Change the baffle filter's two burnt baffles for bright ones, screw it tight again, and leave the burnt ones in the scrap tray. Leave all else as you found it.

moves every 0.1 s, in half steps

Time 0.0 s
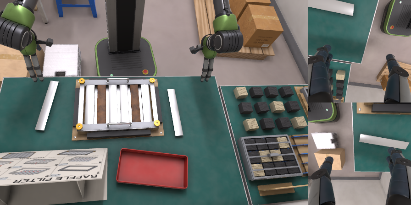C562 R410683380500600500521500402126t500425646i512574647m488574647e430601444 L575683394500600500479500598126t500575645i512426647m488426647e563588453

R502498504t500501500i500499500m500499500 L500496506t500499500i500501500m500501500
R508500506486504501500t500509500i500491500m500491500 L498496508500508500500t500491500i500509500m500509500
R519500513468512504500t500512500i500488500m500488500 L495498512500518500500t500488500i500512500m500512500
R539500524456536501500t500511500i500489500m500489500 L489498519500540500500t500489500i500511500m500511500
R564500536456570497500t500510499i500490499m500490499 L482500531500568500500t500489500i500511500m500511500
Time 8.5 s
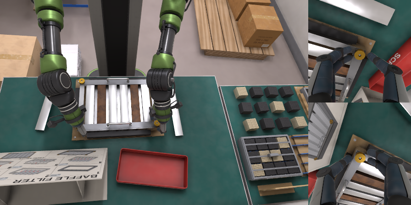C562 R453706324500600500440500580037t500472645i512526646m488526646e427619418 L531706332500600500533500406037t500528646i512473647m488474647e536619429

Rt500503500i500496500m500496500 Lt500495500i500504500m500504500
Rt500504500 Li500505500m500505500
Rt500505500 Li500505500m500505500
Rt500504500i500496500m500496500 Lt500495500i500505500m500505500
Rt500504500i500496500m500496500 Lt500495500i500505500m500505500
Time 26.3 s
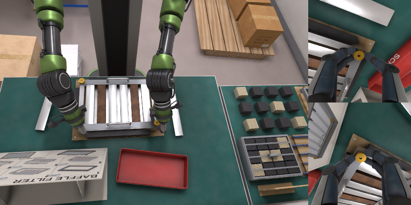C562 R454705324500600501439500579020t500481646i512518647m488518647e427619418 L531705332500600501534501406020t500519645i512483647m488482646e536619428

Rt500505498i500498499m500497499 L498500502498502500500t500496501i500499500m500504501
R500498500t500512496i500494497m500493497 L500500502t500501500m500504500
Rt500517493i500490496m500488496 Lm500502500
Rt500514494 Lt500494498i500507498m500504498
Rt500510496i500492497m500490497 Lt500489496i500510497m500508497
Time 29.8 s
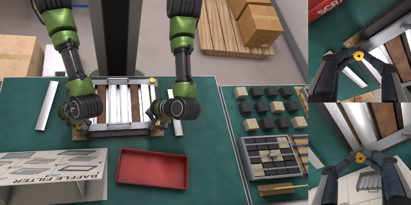C562 R453705325501600500598499481015t500483645i512515646m488516646e439614393 L530705333501600500412501547014t500516644i512485646m488485646e539615402

R500496498498354504500 L498498500500356502500
R500496498498354502500 L498498500500356502500i500512496
R500496500498354502500 L498498500498356502500
R502496500496354502500 L500498500498356502500t500488495i500510496m500510496
R502496500496362502500 L500498500498364502500t500487495i500512496m500511496
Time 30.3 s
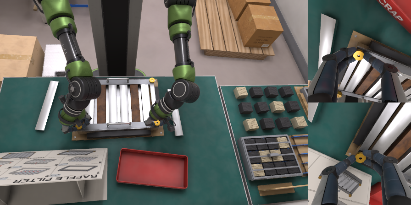C562 R453705324500600502568499573015t500484645i512516646m488516646e433618409 L530705332501600501413501450014t500516645i512484646m488485646e538619419

R502496500496374500500 L500498500498378502500t500486494i500512495
R502496500496398500500t500508497i500496498m500495498 L500498500496400500500t500493497i500506498m500506498
R500496500496424500500t500499500i500499500m500499500 L500498500496426500500t500499500i500500501m500500501
R500496500496452500500t500498500i500501500m500501500 L500498500496452500500t500502500i500499500m500498500
Rt500497500i500502500m500502500 Lt500503500i500497500m500497500
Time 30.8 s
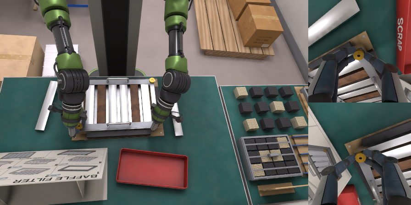C562 R453705324499600500515500599019t500482645i512517646m488518646e428619417 L530705332500600500455500410018t500518645i512483647m488483647e537619429

Rt500497500i500503500m500503500 Lt500504500i500496499m500497499
Rt500492500i500508500m500508500 L498498502500496500500t500508500i500491499m500491499
Rt500492500i500510500m500510500 L498498502t500508501i500489500m500490500
Ri500508500m500508500 Li500493500m500492500
Ri500503500m500503500
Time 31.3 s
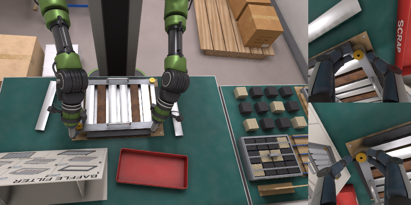C562 R453705324500600500512500599037t500473645i512527646m488527646e428619418 L530705332500600500458500409037t500527646i512473646m488473646e537619429

Rt500498500 Lt500502500
hold
R500500504
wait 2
R500498504500530500500 L500496502500532500500
R500494504500564500500 L500494502500566500500
R500492502500600500500 L500492502500602500500
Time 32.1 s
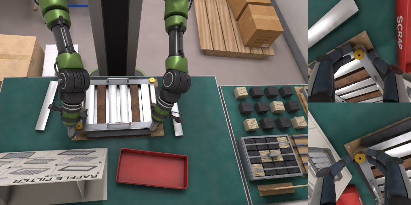C562 R453705325500600500526500597038t500472645i512527646m488527646e428619417 L530705332501600500446501416039t500528645i512472646m488473646e537619428

R500492500500624500500 L498492502500624502500
R498494498500638502500 L498494500500638502500
R498496500500644502500 L498496500500644502500
R498496500500646502500 L498496502500646502500
R498496502500646502500 L498496504502646502500
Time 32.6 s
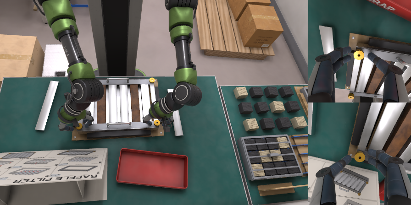C562 R453704325501600500593499537038t500472645i512527646m488527646e435618405 L530704332501600499400501493039t500528645i512472646m488473646e538618415

R498496504502646502500 L498496506502646502500
R500498506504646502500 L500496506504646502500
R500498506504646500500 L500496506504646500500
R500496504504646500500 L500496504504646500500
R500496504504646500500 L500498504502646498500
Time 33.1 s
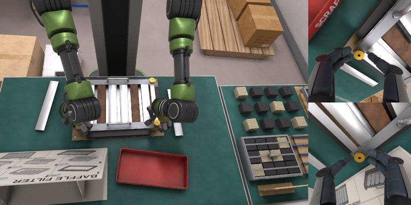C562 R453704325500600499580499440038t500472645i512527646m488527646e439613389 L530704333500600499442501581039t500528645i512472646m488473646e538613398

R500496504504646500500 L502498504502646498500
R500496504504646498500 L502496504502646498500
R500498504502646498500 L502496504502646498500
R500496502502646498500 L500496504502644498500
R502498504502646498500 L502498504502644498500
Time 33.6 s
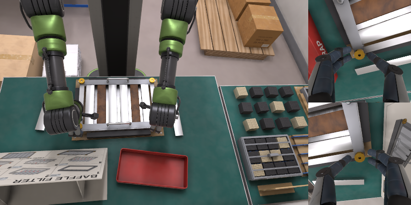C562 R454704325499600499491499400038t500472645i512527646m488527646e435611385 L531704333499600499539501592039t500528645i512472646m488473646e533612395

R502498504502646498500 L502498502500646498500
R502498502500646498500 L502498502500646498500
R502496502500646498500 L502498502500646498500
R502496502500646498500 L500498500498646498500
R500498502500646498500 L500498500498646498500
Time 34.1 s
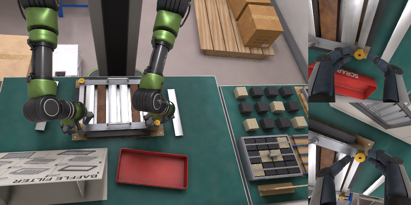C562 R454704325499600500410499456038t500472645i512527646m488527646e429616397 L531704332499600501599501515039t500528645i512472646m488473646e531616408

R502498502498646498500t500503500i500496500m500496500 L500498500498646498500t500496500i500504500m500504500
R500500500498646498500t500504500 L500500502498646498500t500495500
R500500500498644498500i500496500m500496500 L500502502496644500500t500495500i500505500m500504500
R500504500496636500500t500504500i500496500m500496500 L500504500496636502500t500495500i500504500m500504500
R500504500496622500500t500504500i500496500m500496500 L500504500496622502500t500495500i500504500m500504500
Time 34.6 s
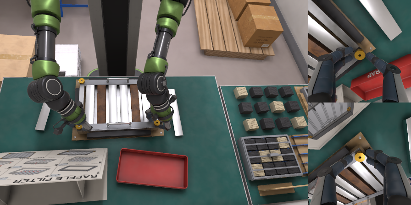C562 R454705325500600502415498552030t500476645i512523646m488523646e428619413 L530705333500600502565502424029t500523645i512477646m488477646e535619424

R500504498494584500500i500496500m500496500 L500502498496584502500t500495500i500504500m500504500
R502500496494546500500t500504500i500496500m500496500 Lt500499500i500504500m500504500
R502500498496518500500t500504500i500496500m500496500 L500500498496518500500t500501500i500504500m500504500
Ri500496500m500496500 Li500504500m500504500
Rt500504500i500501500m500501500 Li500504500m500504500
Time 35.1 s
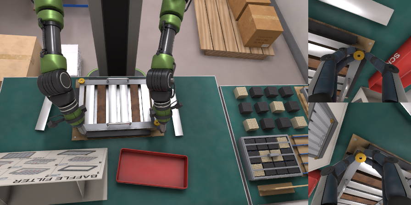C562 R454705324500600500440500580020t500481645i512518647m488518647e427619418 L531705332501600500533500406022t500521646i512482647m488482646e536619429

Rt500504500i500501500m500501500 Li500499500m500504500
Rt500504499i500496499m500496499 Li500499500m500504500
Rt500509496i500490497m500490497 Lt500498500i500502500m500501500
Rt500511495i500487496m500487496 Lt500493497i500506498m500504498
Rt500508496i500491497m500491497 L500498500t500487496i500511497m500508497
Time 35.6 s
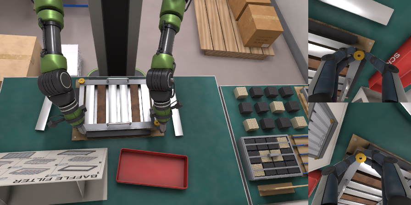C562 R454705324500600500440500580016t500484645i512517646m488516646e427619418 L531705332501600500533500406018t500518645i512482647m488485646e536619429

Rt500509496i500491497 Lt500485494i500514495m500512495
hold
Rm500492497 Lt500487495i500513495m500512495
Lm500512496
Rt500511496i500490497m500491497
hold
R500498502500484500500 L500498500500482500500
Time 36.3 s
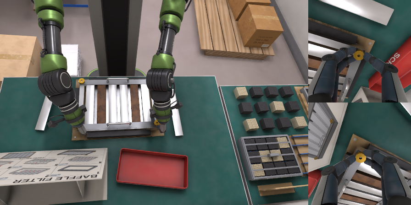C562 R454705324500600500440500580016t500483644i512516646m488516646e427619418 L531705332500600500533500406015t500516644i512484646m488486646e536619429

R500498502500454500500 L500498500500454500500
R500498502500418500500t500512496i500489496m500490497 L500498500500418500500
R500498502500388500500 L502498502498388500500
R500498502500370498500t500514495i500489496 L502498502498368500500
R500498502500360498500t500515494m500490496 L502498502498360498500
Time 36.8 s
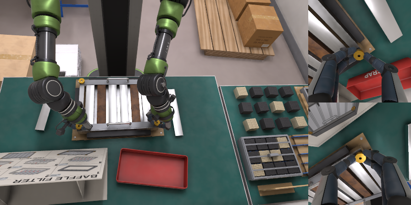C562 R454705325499600500404499527015t500483644i512516646m488515646e428619411 L531705332499600500583501445015t500517644i512484646m488486646e535619422

R500498502500356498500 L500498502500356498500
R500498502500354498500i500489496 L500498502500356498500
R500498502502354498500 L500498504502354498500
R500496502502356498500 L500498504502354498500
R500496502502356498500 L500496504504354498500
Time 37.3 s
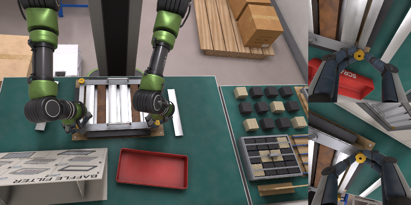C562 R454705325500600499426499433015t500484644i512516646m488516646e430615394 L531705332499600499591501541015t500518644i512485646m488487646e531615405

R500498502502356500500 L498496504504354498500
R500498502502356500500 L498498504504354500500
R500498502502356502500 L498498504502356500500
R500498500502354502500 L498498504502356500500
R500498500502354502500 L496496504502356502500i500510497m500509496
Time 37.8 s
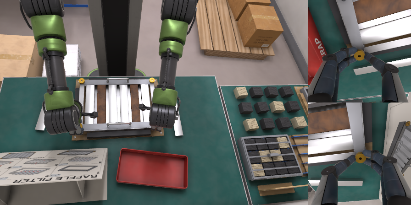C562 R453705325501600499517499401015t500483644i512515646m488515646e436611384 L531705332501600499514501599015t500518644i512485646m488487646e533611394

R500498500500354502500 L496498502502354502500
R500498500500354502500 L496498502502354504500
R500498500500354504500 L496498502502354504500
R500498500498354504500 L496498500500354502500
R500498500498354504500 L496498500500354502500
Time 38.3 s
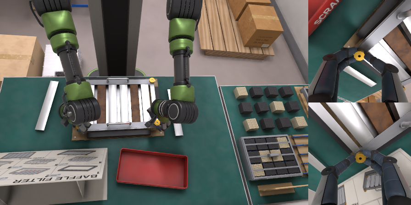C562 R453705325501600500593499462015t500483644i512515646m488515646e439613390 L531705333501600500424501565015t500518644i512485646m488487646e538613399

R500498500498354502500 L496498500500354502500
R502498500498354502500 L496498498498354504500
R502498500498354502500 L496498498498354504500
R502498500496354502500 L496498498498354502500
R502498500496354502500 L498498498498354502500
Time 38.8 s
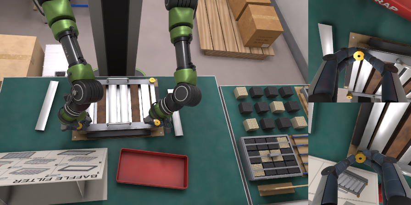C562 R453705324501600502581498558015t500483644i512515646m488515646e434618406 L530705332501600501405501469014t500517644i512485646m488486646e538618416

R502498502496362500500 L498498498498362502500
R502498502496374500500 L500498498496376502500i500511496m500512496
R502498502494398500500t500507497i500494498m500495498 L500498498496400502500t500494498i500506498m500506498
R502498502494424500500t500501500i500500501m500500501 L500498498496426500500t500501500i500501500m500501500
R500496500496452500500t500499500i500502500m500502500 L500498498496452500500t500502500i500499500m500499500
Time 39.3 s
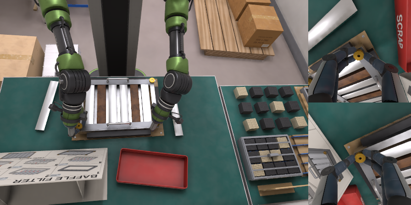C562 R453705324500600501520499598017t500482645i512516647m488516646e429619417 L530705332500600501451501413017t500518644i512483647m488484647e537619428

R500498500t500498500i500503500m500503500 Lt500503500i500498500m500498500
Rt500497499i500504499m500504499 Lt500504500i500497499m500497499
R500498500498496500500t500492500i500509500m500509500 Lt500508500i500491499m500491499
Rt500491500i500509500m500509500 Lt500507501i500489500m500490500
Rt500494501m500507501 L498498504500500500500t500506501i500490500m500490500
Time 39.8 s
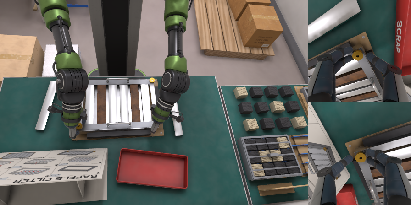C562 R453705324500600500512500599034t500473645i512525646m488525646e428619418 L530705331500600500458500409034t500525645i512474646m488474646e537619429

Li500496500m500496500
Li500500501
R500500502500506500500 L500500502500506500500t500501500i500502500m500501500
R500498502500532500500 L500498502500532500500
R500494502500564500500 L500494502500564500500
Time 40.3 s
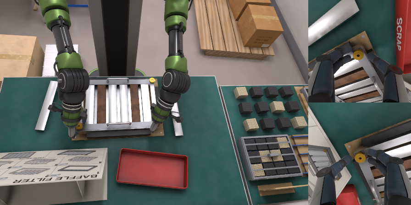C562 R453705324500600500521500598038t500472645i512527646m488527647e428619418 L530705332500600500450500413038t500528645i512473647m488472646e537619429

R500492502500598500500 L500492502500598500500
R498492502500622500500 L498492502500622500500
R498494500500638500500 L498494500500638502500
R498496500500644502500 L498496502500644502500
R498496500500646502500 L498496502502646504500
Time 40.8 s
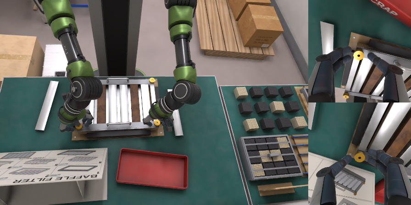C562 R453704325501600500588499547038t500472645i512527646m488527647e433618408 L530704332501600499402501483038t500528645i512473647m488472646e538618418

R498496502500646504500 L498496504502646502500
R498496504502646502500 L500496504502646502500
R498498506504646502500 L500496506502646500500
R500498506504646500500 L500496506504646500500
R500496504504646500500 L500496504504646500500
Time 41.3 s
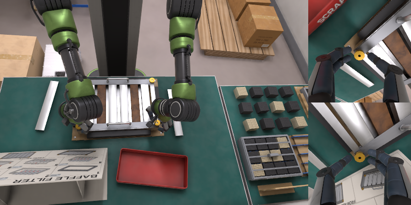C562 R453704325500600499586499449038t500472645i512527646m488527647e439614392 L530704332500600498434501575038t500528645i512473647m488472646e538614401

R500496504504646500500 L500498504504646498500
R500496504504646500500 L502498504502646498500
R500498504502646498500 L502498504502646498500
R500498504502646498500 L502496504502644498500
R502496504502646498500 L500496504502644498500
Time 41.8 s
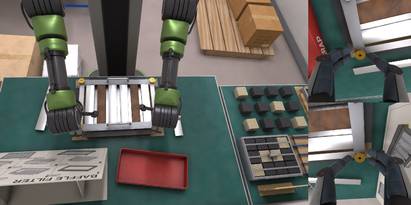C562 R453704325499600499501499400038t500472645i512527646m488527647e436611384 L531704332499600499529501596038t500528645i512473647m488472646e534611394

R502496502502644498500 L500496504502646498500
R502498504502644498500 L502498502500646498500
R502498502500646498500 L502498502500646498500
R502498502500646498500 L502498502500646498500
R502498502500646498500 L502498502498646498500
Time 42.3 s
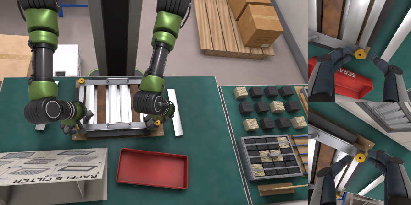C562 R454704325499600500416499446038t500472645i512527646m488527647e430615394 L531704332499600501597501525038t500528645i512473647m488472646e531615404

R500498502500646498500 L502498502498646498500
R500498502498646498500t500504500i500496500m500496500 L500498500498646498500t500496500i500504500m500504500
R500498500498646498500m500495500 L500500500498646498500i500505500
R500500500498644498500t500505500i500496500m500495500 L500502500498644500500t500495500i500505500m500505500
R500502500496636500500t500505500i500496500m500495500 L500504500496636500500t500495500i500505500m500504500
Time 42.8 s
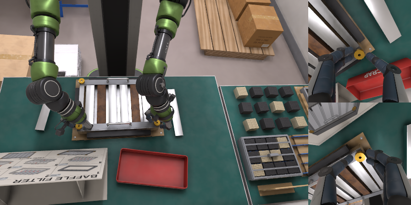C562 R454704325500600502406499535030t500476645i512524646m488523647e428619411 L531704332500600502578501438031t500524645i512477647m488476646e534619421

R500504500496622500500t500504500i500496500m500495500 L500504500496622502500t500496500i500505500m500504500
R500504498496586500500t500505500i500496500m500495500 L500502498494584502500t500496500i500505500m500504500
Rt500505500i500496500m500495500 L500500498496546502500t500496500i500505500m500504500
R500500498496518500500t500499500i500496500m500495500 Lt500496500i500505500m500504500
Ri500496500m500498500 Lt500496500i500501500m500504500
